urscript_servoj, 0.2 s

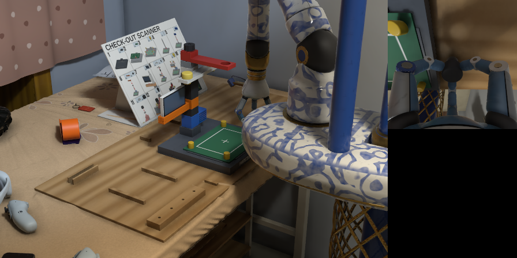R joints 30 43 -10 126 31 14 54, 337 -225 46, 0 0 -100, -53 -85 0, 32, tips 0 -25 132, 21 11 132, -21 12 132. Torso joints 571. Base. Camera -429 1369 829, 48 -77 -42, -85 -53 -1
servoj([0.5275, 0.7460, -0.1745, 2.1957, 0.5442, 0.2369, 0.9423])
rq_move(197)
set_thumb([0.000, -0.025, 0.132])
set_index([0.021, 0.011, 0.132])
set_middle([-0.021, 0.012, 0.132])
set_torso([0.571])
set_base([0.000, 0.000, 0.0000])

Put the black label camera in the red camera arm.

servoj([0.4692, 0.6437, -0.2374, 2.2230, 0.4828, 0.3181, 0.9313])
rq_move(224)
set_thumb([0.000, -0.020, 0.130])
set_index([0.014, 0.008, 0.129])
set_middle([-0.013, 0.008, 0.128])
set_base([0.000, 0.000, -0.0002])
